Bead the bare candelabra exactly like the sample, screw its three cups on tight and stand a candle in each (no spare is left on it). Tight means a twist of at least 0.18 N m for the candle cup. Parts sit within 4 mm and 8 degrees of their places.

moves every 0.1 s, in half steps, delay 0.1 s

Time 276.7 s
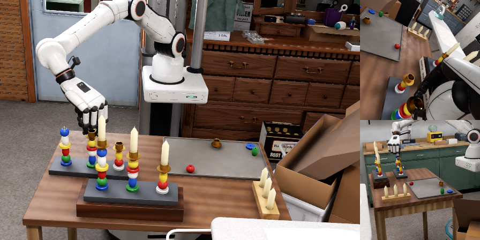C527 R441678567502600499592497461009t518544676i524586678m510563599r486559588l469558579e461591660

Rt502497500i498503500
Rt501495500i500504500
Rt497497500i504503500
Rt489500500i510500500
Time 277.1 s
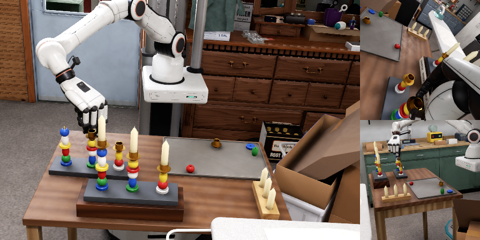C527 R441678568502600499592497461015t520540676i523590678m510563599r486559588l469558579e461591660

Rt484506500i515495500
Rt484509500i515492500
Rt492510499i508491499
Rt501510499i500490498
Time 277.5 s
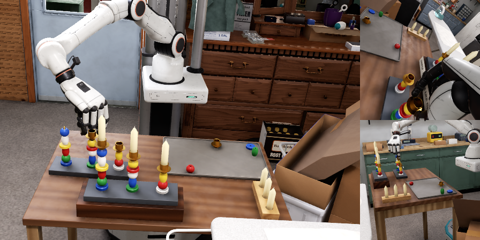C527 R441678568502600499592497461006t503546676i540585679m510563599r486559588l469558579e461591660

Rt508511499i494489497
Rt509510499i494489497
Rt509506500i495493498
Rt510505499i495494498
